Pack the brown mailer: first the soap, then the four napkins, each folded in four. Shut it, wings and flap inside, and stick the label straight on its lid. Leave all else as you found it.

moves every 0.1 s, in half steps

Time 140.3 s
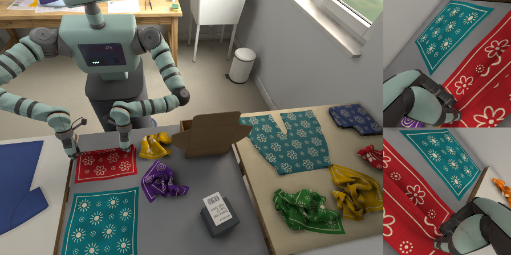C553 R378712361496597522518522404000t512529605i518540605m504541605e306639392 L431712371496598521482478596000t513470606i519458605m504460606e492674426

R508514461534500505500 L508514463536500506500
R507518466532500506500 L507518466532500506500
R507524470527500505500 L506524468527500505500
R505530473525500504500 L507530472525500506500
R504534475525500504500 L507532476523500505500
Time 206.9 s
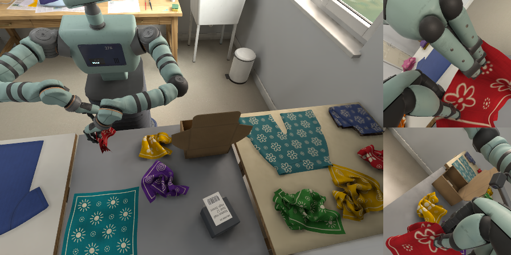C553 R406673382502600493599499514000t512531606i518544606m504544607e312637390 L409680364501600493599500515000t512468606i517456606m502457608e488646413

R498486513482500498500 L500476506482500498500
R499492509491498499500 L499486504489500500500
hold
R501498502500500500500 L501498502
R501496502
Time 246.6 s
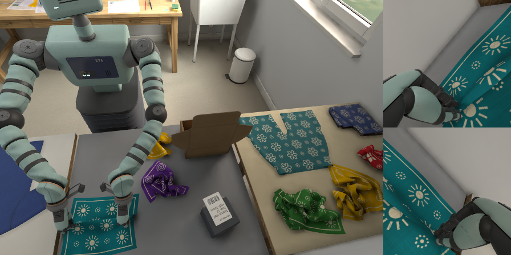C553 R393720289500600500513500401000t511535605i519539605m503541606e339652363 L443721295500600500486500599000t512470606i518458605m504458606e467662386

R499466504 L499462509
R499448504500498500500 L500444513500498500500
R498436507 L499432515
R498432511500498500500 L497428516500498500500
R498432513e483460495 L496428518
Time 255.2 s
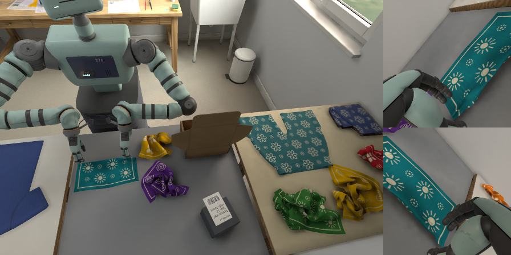C553 R381717364500600501515501401040t513513605i517566605m504565605e306655369 L430717372500600500485500599040t512487604i518434605m503434605e500675412

Re478580540
R501498502e484578544
Re489580548
Re493562541
R499498503
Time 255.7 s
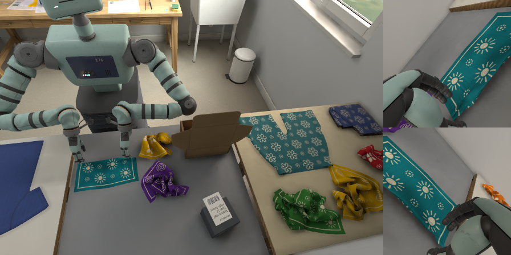C553 R381717364500600501515501401040t513513605i517566605m504565605e302675380 L430717372500600500485500599040t512487604i518434605m503434605e500675412

hold
hold
R504496499500492500500i500501500m500501500 L497496492500506500500t500501500i500499500m500499500
R506494498500482500500t500495500i500505500m500505500 L497496484500514500500t500505500i500495500m500495500
R509494497498474501500 L495494474500522500500
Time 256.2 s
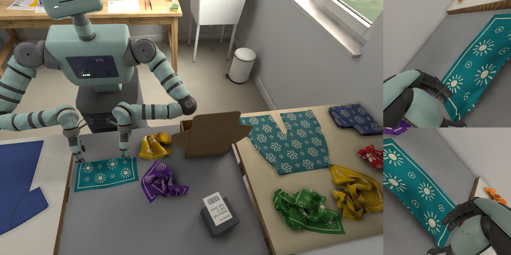C553 R381717364500600501522501402042t513512605i517567605m504567605e301675380 L430717370500600500490500599042t512488604i518433605m503433605e500673412

R513494493497468499500t500496500 L493494468500530500500
R514494493499466498500 L493494467500534500500
R514494493500466500500 L493494467500534500500
R517494494500464500500 L491494467499532503500
R517494494500464500500 L489494468499532503500
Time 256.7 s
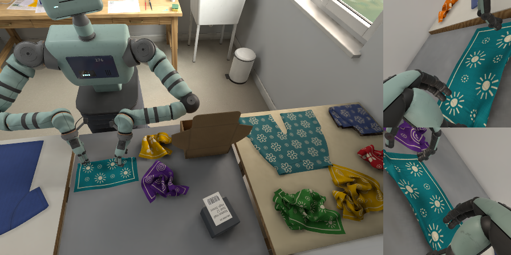C553 R385716361500600500551500414049t513508605i517570605m504570605e298669379 L428716361500600500520500598049t512492604i518430605m503430605e502667410

R517496494499466498500 L489494470500532500500
R517496494499466498500 L490496472500534500500
R517496494500466500500 L488496472498534501500
R519496493500464500500 L487496475498532501500
R520498495502464499500 L487496475500532500500
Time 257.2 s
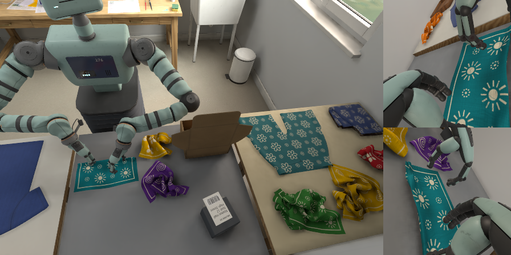C553 R390716359500600500577500436049t513508605i517570605m504570605e298664376 L425716352500600500549500587049t512492604i518430605m503430605e502662406

R520498495502466499500 L487496475500534500500
R520496495500466500500 L486496477500534500500
R521496495497464499500 L485498480498532501500
R525498493496464499500 L480498479496532499500
R528502495494464500500 L478500478495532498500
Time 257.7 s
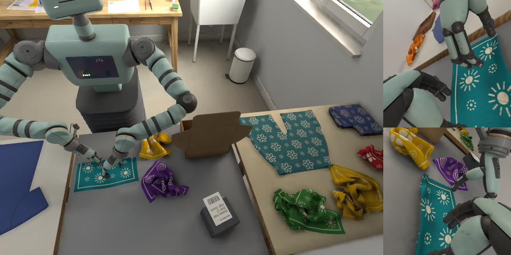C553 R396716357500600499592499462049t513508605i517570605m504570605e302659372 L421716346500600499571500570049t512492604i518430605m503430605e498658401

R530504496494464500500 L478504478495534498500
R532506495494464500500 L476508481495534498500
R532508495494464500500 L474510481495532498500
R530512496494464502500 L476510485493532498500
R525512498494464502500 L479512488493534498500
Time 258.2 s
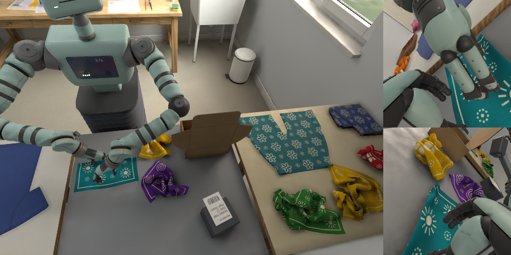C553 R405719355501600494600499499049t513508605i517570605m504570605e311657368 L414719339502600494591501542049t512492604i518430605m503430605e490659395

R521514499494466500500 L484514491495532498500
R513516500494472500500 L490516497495526498500
R504516501496480499500 L496518499495518498500
R501520502498490501500 L498520501497510499500
R499522503 L499520503
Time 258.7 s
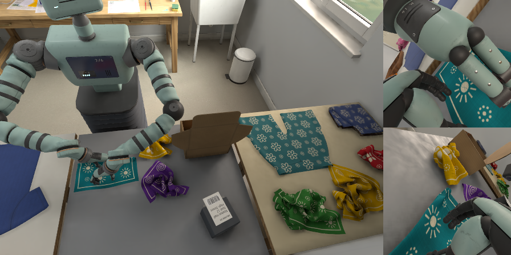C553 R408724354503599490598500521049t513508605i517570605m504570605e317660367 L411724337502599490598501521049t512492604i518430605m503430605e485663394

R499520503 L501518504e493506498
R499514503 L501514504e493504498
R499508503 L501508502e493506498
Le496506499
R499500503 L499500503
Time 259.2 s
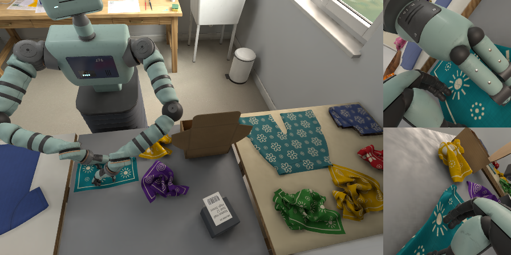C553 R408728354502599490598500521049t512508605i517570605m504570605e317662368 L412728337502599490598501521049t512492604i518430605m503430605e484665394

R501500502i501500500
hold
Li500499500
Rt500503500i500497501m500497500 Lt501496500i500503500m500503500
Rt500508500i500491500m500492500 Lt500490500i500509500m500508500
Rt500511500i500488500m500488500 Lt500487500i500512500m500512500
Rt500511500i500488500m500488500 Lt500488500i500512500m500512500
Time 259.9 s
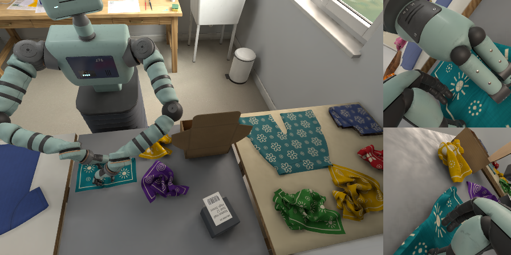C553 R408728354503599490598499521035t512514605i517562605m504561605e317662368 L411728337501599490598501521033t512483604i517438605m503438605e484665394

Rt501511500i500488500m500488500 L501502502t500490500i500512500m500512500
Rt501511500i500495500m500495500 Lt500491500i500505500m500505500
Rt501505500i500494500m500495500 Lt500497500i500505500m500505500
Rt500505500i500496500 Lt500497500i500504500
Rt500503499i500496499 Lt501499500i500503500m500502500
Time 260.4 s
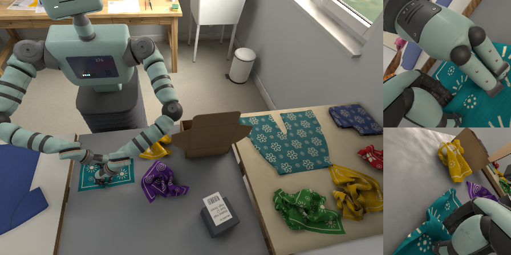C553 R408728355503599490598500521017t512524605i517554606m504552606e317662368 L411728337501599490598501521016t512475604i517446605m503447605e484665394

Rt501508498i500494498m500496499 Lt501494499i500505499m500503499
Rt501510497i500493498m500495499 Lt501490497i500507498m500504498
hold
R499500503m500498499
Rt501502500
Rt501500500i500500501 Lt500499500m500501501
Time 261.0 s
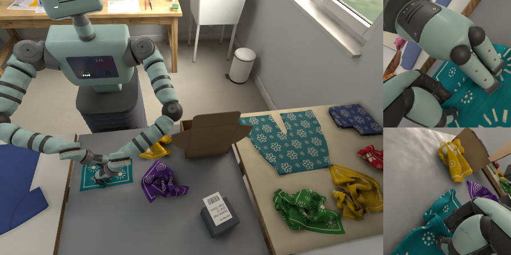C553 R408728354502599490598500521003t513531603i517547604m504547604e317662368 L411728337502599490598501521002t513467602i517453604m503452604e484665394

Rt500498501i500501501m500501501
R499496503 L501496502t500501500
R499494503t500498501 L501492502t500502501i500500501
R501494502m500499500 Lt500503501i500499501
Lm500499500
Lt500502501
Li500499500
Lt500504501i500496501m500497501
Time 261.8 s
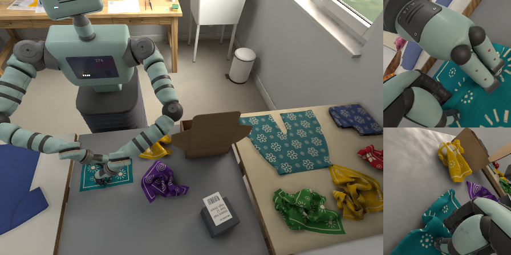C553 R408727354502599490598500521006t513529604i517548605m504547605e317662368 L412727337502599490598500521006t513470604i517452605m503451605e484664394

Rt500502500i500499500m500499500 Lt500499501i500501501m500502501
Rt501506498i500496499m500498499 Lt500497501i500503501m500504501
Rt501509497i500494498m500497499 Li500505500m500505500
Lt500495500i500507500m500506500
Lt500494500i500507499m500506500
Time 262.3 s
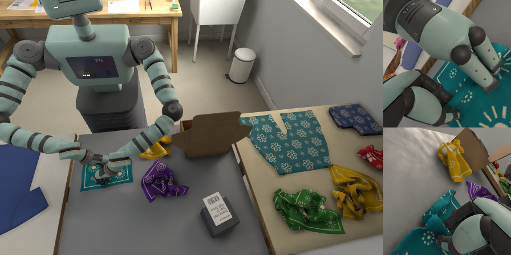C553 R408727354502599490598500521000t513533603i517545604m504546604e317662368 L412727337502599490598500521001t513468605i518455606m503456606e484664394

Lt500493500i500506499m500506500
Lt500492499i500507498m500506499
Lt500491497m500505498
Lt501485495i499510496m501508496
Lt501482494i498512495
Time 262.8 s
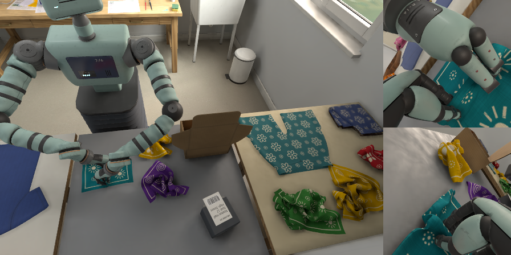C553 R408727354502599490598500521000t513533603i517545604m504546604e317662368 L412727337502599490598500521000t513468606i518456606m504459607e484664394

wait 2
Lt501483495
hold
R499494503 L501496502
R499486503 L501488502
R501478502 L501478502
R501468502 L499468503
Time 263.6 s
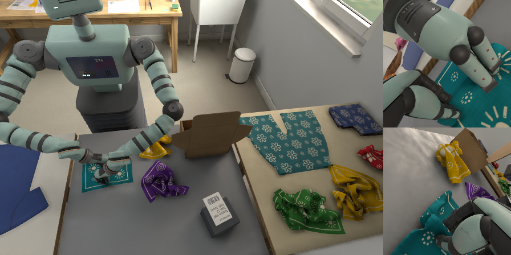C553 R408726354502599490598500521000t513533603i517545604m504546604e317661367 L412726337502599490598500521000t513467606i517456606m504458607e485663394

R499462503 L499460503
R499460503 L499458503
R499462503e499474492 L499462503
R499470503 L500470500
R501478502 L501478502
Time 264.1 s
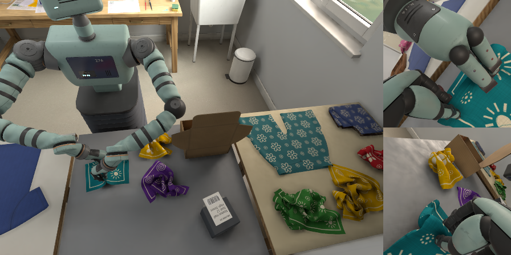C553 R408716354502599490598500521000t513533603i517545604m504545604e315654366 L412716337502599490598500521000t513467606i517456606m504458607e487658393

hold
hold
hold
R499484503 L499484503
R499468504497500499500 L499468503
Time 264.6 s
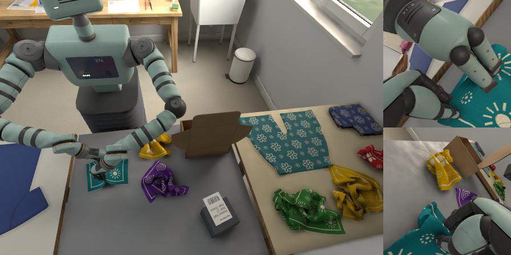C553 R408714354502599490598500521000t513533603i517545604m504545604e315653365 L412714337502599490598500521000t513467606i517456606m504458607e487657392

R500452506 L498452505497502499500
R501442508497502499500 L496444508
R500440511 L495440510497502499500
R498444513498502501500 L498442511497502499500
R499446515498502501500 L497444516497502499500
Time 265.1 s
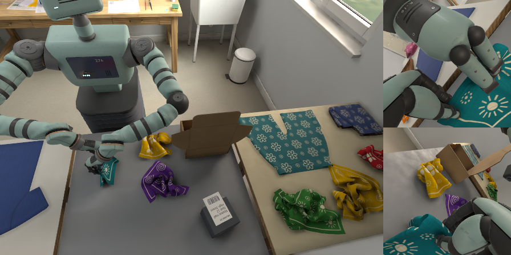C553 R408700356503599488598500519000t513533603i517545604m504545604e313644364 L411700339503599488598500520000t513467606i517456606m504458607e490648392

R498448518 L498446518498502501500
R496450525 L496450525
R497452533500500500500 L494452532
R495454540 L495456540
R492456545 L494458544
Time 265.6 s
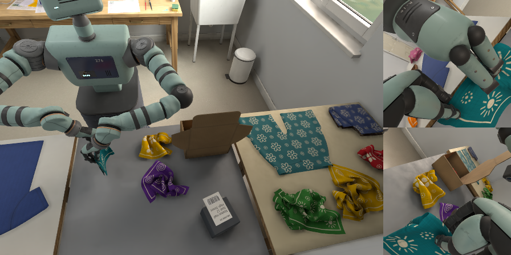C553 R407687363503599487598500519000t513533603i517545604m504545604e311635364 L410687346502599486598500519000t513467606i517456606m504458607e494640393

R493466541500500500500 L493466541
R496476531 L495476529
R498488518 L497488516e500486500
hold
hold
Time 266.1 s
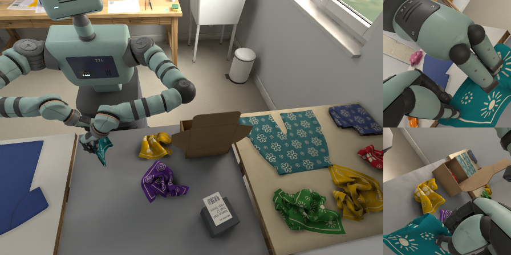C553 R406682370503599487598500519000t513533603i517545604m504545604e310631365 L409682352502599487598500519000t513467606i517456606m504458607e495635394

hold
R501496502
hold
hold
B500501500
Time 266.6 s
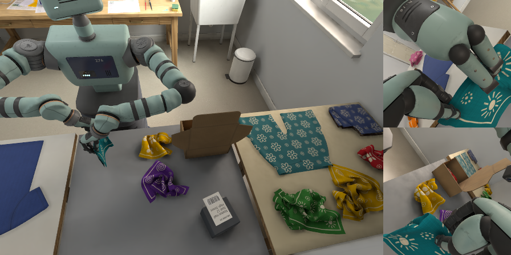C553 R406682370503599487598500519000t513533603i517545604m504545604e310631365 L409682352502599487598500519000t513467606i517456606m504458607e495635394

B498507500
B494518500
B491529499
L513494508498500501500 B489539499
B486547500
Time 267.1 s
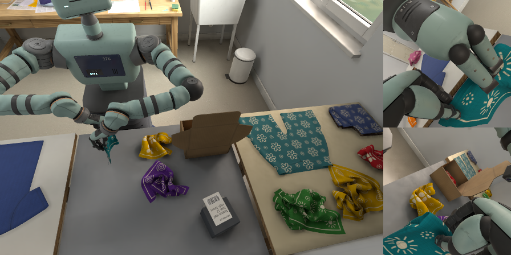C553 R416682375503599487598499519000t513533603i517545604m504545604e321631370 L419682357503599487598500519000t513467606i517456606m504458607e507635400

B484554500
B482559499
B481562499
B481562499
B482561500
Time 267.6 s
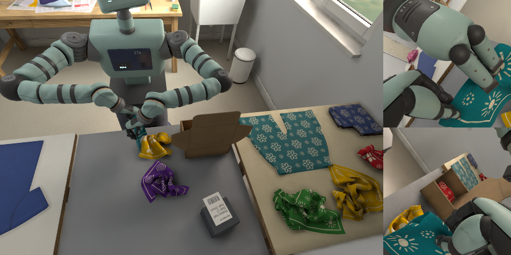C553 R447682390503599487598500518000t513533603i517545604m504545604e351631385 L449682372503599486598500518000t513467606i517456606m504458607e536635414

B483558500
L498498501 B484552499
B486545499
B489537500
B492527500
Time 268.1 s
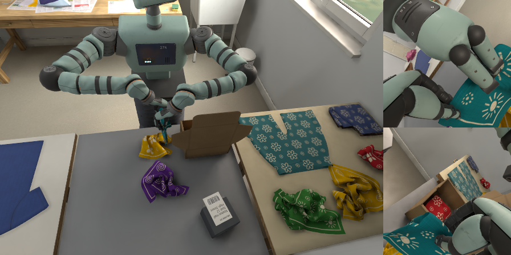C553 R473682402502599487598500518000t513533603i517545604m504545604e376631398 L475682385502599486598500518000t513467606i517456606m504458607e561635426

B496516500
hold
hold
hold
hold
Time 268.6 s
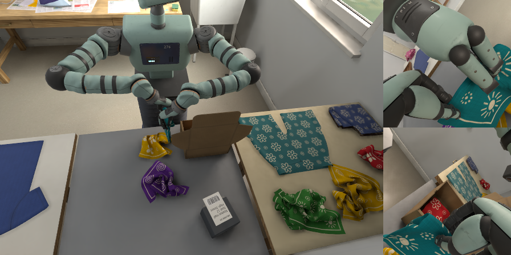C553 R475682403503599487598499518000t513533603i517545604m504545604e380631399 L478682386503599487598500518000t513467606i517456606m504458607e565635427

hold
hold
hold
hold
hold
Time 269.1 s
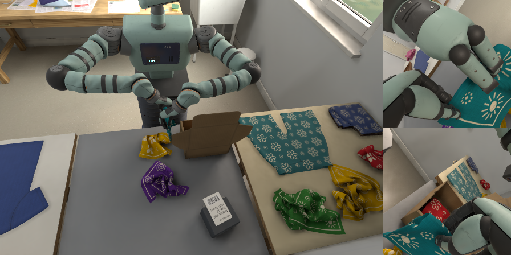C553 R476682403503599487598500518000t513533603i517545604m504545604e380631399 L479682386502599486598500518000t513467606i517456606m504458607e565635427

hold
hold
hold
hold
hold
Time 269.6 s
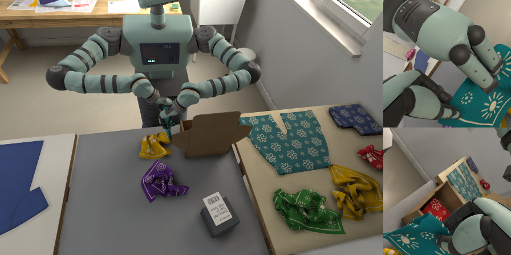C553 R476682403503599487598500518000t513533603i517545604m504545604e380631399 L478682386503599486598500518000t513467606i517456606m504458607e565635427

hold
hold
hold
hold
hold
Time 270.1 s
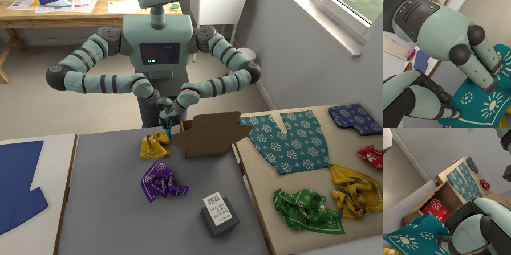C553 R476682403503599487598500518000t513533603i517545604m504545604e380631399 L478682386503599486598500518000t513467606i517456606m504458607e565635427

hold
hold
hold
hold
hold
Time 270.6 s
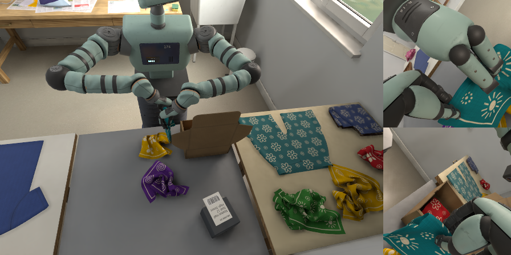C553 R476682403503599487598500518000t513533603i517545604m504545604e380631399 L478682386503599486598500518000t513467606i517456606m504458607e565635427

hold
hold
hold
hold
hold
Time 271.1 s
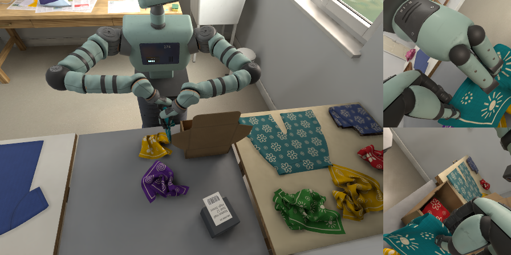C553 R476682403503599487598500518000t513533603i517545604m504545604e380631399 L478682386503599486598500518000t513467606i517456606m504458607e565635427

R509500497 L509500497
R521504493 L521504493
R532510489 L532510489
R540514488 L540514488
R542516494 L545518495
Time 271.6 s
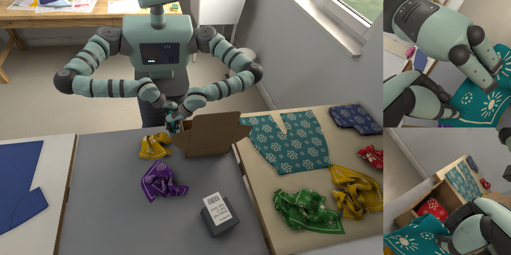C553 R484685400503599487598500518000t513533603i517546604m504545604e386633397 L486685383502599486598500518000t513467606i517456606m504458607e569637430

R541518503 L543518502
R541520507 L542520506
R541522509 L541522509
R541524509 L541524509
R541524509 L541524509
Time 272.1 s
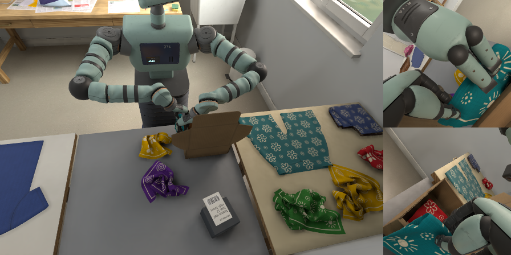C553 R495692402502599487598500518000t513533603i517546604m504545604e398638395 L498692385502599486598500518000t513467606i517456606m504458607e576641437

R541524509 L541524509
R541522509 L541524507
R539522510 L541524507
R539524510 L539522508
R539524510 L539522508
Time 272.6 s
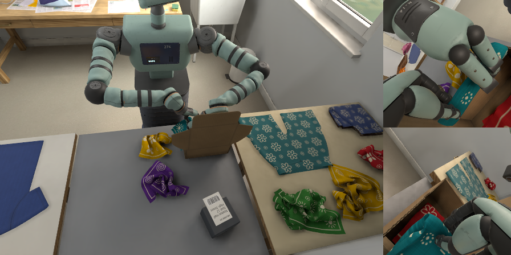C553 R507699404502599487598500518000t513533603i517546604m504545604e411644396 L510699386502599486598500518000t513467606i517456606m504458607e582644445

R539524508 L539524510
R539524508 L539526510
R537524508 L539524508
R530518507 L529518505
R519512506 L520512503
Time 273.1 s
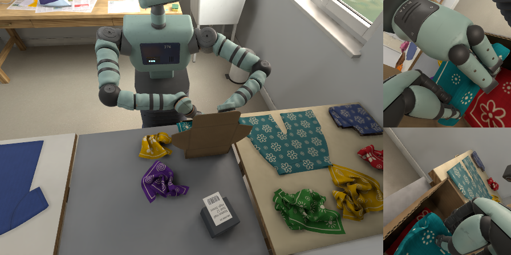C553 R517706405502599487598500518000t513533603i517546604m504545604e421649398 L520706388502599486598500518000t513467606i517456606m504458607e586647451

R508504504 L510506503
hold
hold
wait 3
L496496501
hold
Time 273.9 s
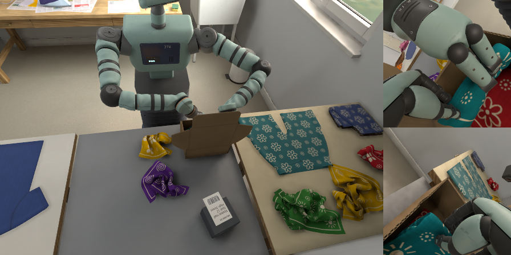C553 R518706406503599487598500518000t513533603i517546604m504545604e423650398 L521706388502599486598500518000t513467606i517456606m504458607e586647452

hold
hold
R505502502499500503500 L503500503
R512508504 L512506504499500503500
R519512506499500504500 L519512506498500507500
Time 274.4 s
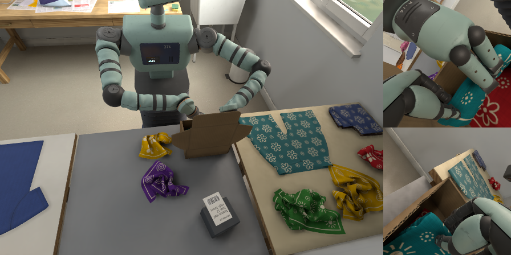C553 R520708406501599486598502518000t513533603i517546604m504545604e425650399 L522708388501599486598502518000t513467606i517456606m504458607e587648453

R525516506498500507500 L525516506498500507500
R528518507498500507500 L527518505498500507500
R525518506498500507500 L527520505498500507500
R525518506497500510500 L527518505499500509500
R526518508498500511500 L525518506498500511500
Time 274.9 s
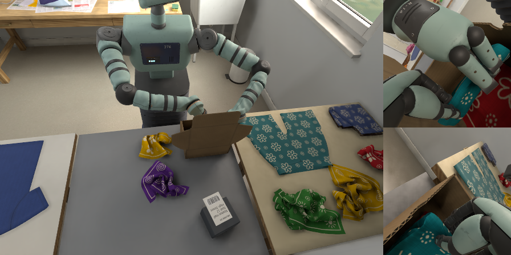C553 R528714407492599485598510518000t513533603i517546604m504545604e436652403 L530714390493599485598510518000t513467606i517456606m504458607e589652459

R528518507498500511500 L527518505498500513500
R527518505498500513500e555494530 L527518505498500513500
R521514505498500511500e550488527 L521516505498500511500
R513508506496500508500e535492522 L514510504498500507500
R505502502 L505502502499500504500
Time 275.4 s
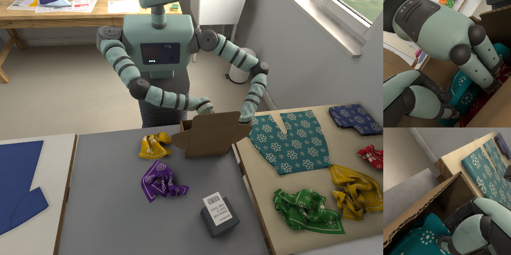C553 R533718408482597483596521518000t513533603i517546604m504545604e448650410 L536718390482597483596521518000t513467606i517456606m504458607e590658464

R499498503
R496496501500500500500
hold
hold
R499496503499500498500i500497499 L499496503499500498500
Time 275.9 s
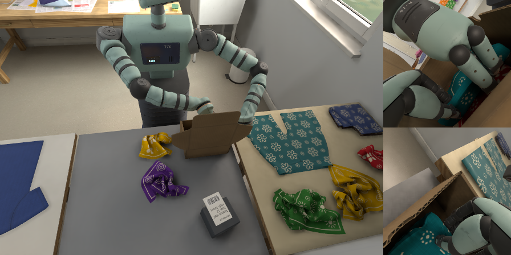C553 R533719408482597483596521518000t513533603i517546604m504545604e449650411 L536718391482597483596521518000t513467606i517456606m504458607e590658465

R499496503501500496500t500501500i500501500m500502500 L501498502501500496500t501490497i501506498m500501498
R497496503501500496500t500494501i500507501m500508501 L501498502500500494500t500503499i501495500m499491499
R497498503501500496500t500488501i500511501m500512501 Lt500512498i501487500m500487499
R499498503501500496500i500510501 L501496502501500496500t500514498i500483500m500484499
R499498503501500496500 L501496504501500496500i500488499m500489499
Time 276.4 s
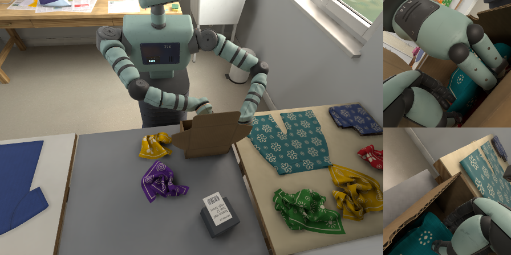C553 R534719408486598484597517518020t513523604i518556605m504556605e448651410 L537719391486598484597517518021t513477605i518443606m504444606e590657464

R498496501500500494500i500503500 L501496504501500496500t500506499i500495499
R498496501500500494500 L501496502501500496500t500501500i500500499
R498496501501500496500 L498496501501500496500e499490492
R499498503501500496500 L498498501501500496500
L499498503501500496500
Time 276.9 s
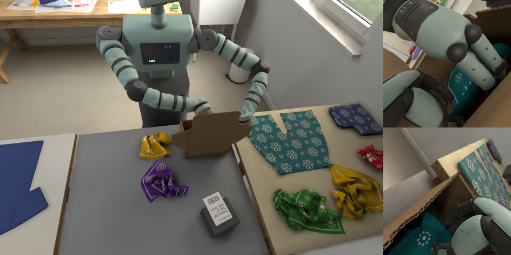C553 R534719408491598484598512518024t513521604i518558605m504558605e446652409 L537719391490598484598513518026t513480604i518441605m503441605e590655463

hold
R497496503
hold
hold
R501486502502500493500 L503486501501500496500
R503474503502500489500 L507474502502500489500
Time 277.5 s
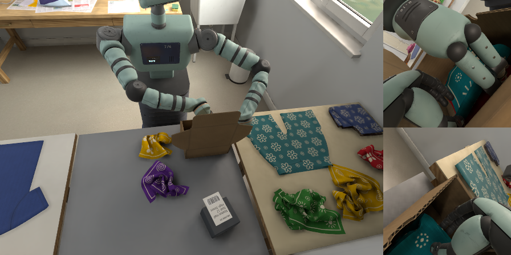C553 R535717408494599485598509518024t513521604i518558605m504558605e445652408 L538717391493599485598510518026t513480604i518441605m503441605e590654463

R501462504502500487500 L510462505502500487500
R497454503502500487500 L511454507502500487500
R493450505500500489500 L512450509500500489500
R488452508 L510452509502500493500
R481456507501500497500 L505456509
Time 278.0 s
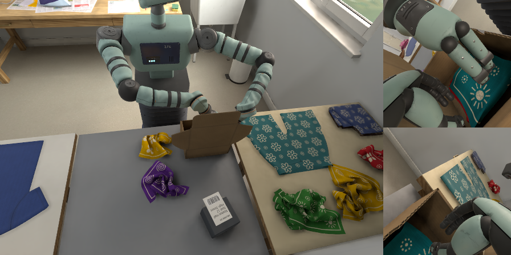C553 R534706409502599486598501518024t513521604i518558605m504558605e439647404 L542706393503599486598500518026t513480604i518441605m503441605e592644464

R476460504 L503458508
R468462500e473470484 L502462506
R460464499 L500464506
R453468499 L500466506
R449472499 L498470505
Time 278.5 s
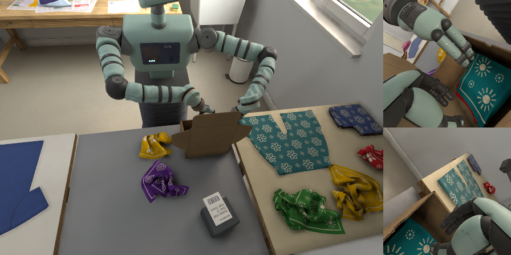C553 R525697409503599486598500518024t513521604i518558605m504558605e430640399 L543697394503599486598500518026t513480604i518441605m503441605e593639467

R455478499 L497478503
R466484499 L499484503
R480492498
R492496501 L499496503
hold
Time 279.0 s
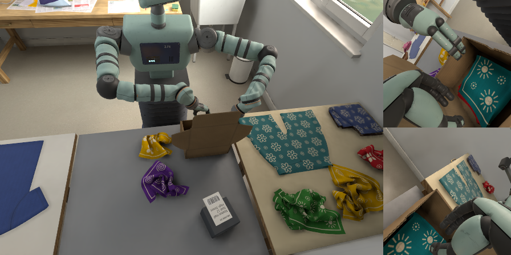C553 R518694408503599486598500518024t513521604i518558605m504558605e423637397 L543694394502599487598500518026t513480604i518441605m503441605e594637467

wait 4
R496496501
hold
hold
hold
R489498500500504500500t500494500i500505500m500506499 L495496504500492500500t500505500i500496500m500496500
R480498497502506499500 L494496506501484502500
